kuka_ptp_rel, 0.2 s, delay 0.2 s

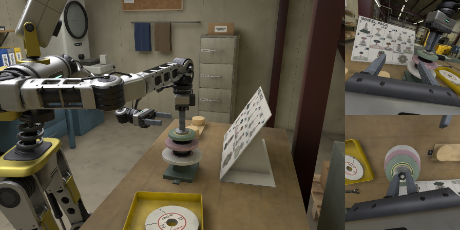R joints 89 4 -79 53 83 -98 51, 554 -26 194, 0 0 -100, 4 100 0, 18. L joints 33 58 -72 121 -59 -41 -68, 481 138 158, 91 -41 5, -41 -91 0, 86. Torso joints 461. Base. Camera 530 -949 544, -1 95 -32, 100 1 -1

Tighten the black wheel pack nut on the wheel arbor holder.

R: PTP_REL {A1 -0.02, A2 -0.39, A3 0.10, A4 -0.45, A5 -0.49, A6 -0.10, A7 24.97}
R: GRIP(0.0)
L: PTP_REL {A1 0.03, A2 0.00, A3 0.02, A4 -0.04, A5 0.06, A6 0.05, A7 0.01}
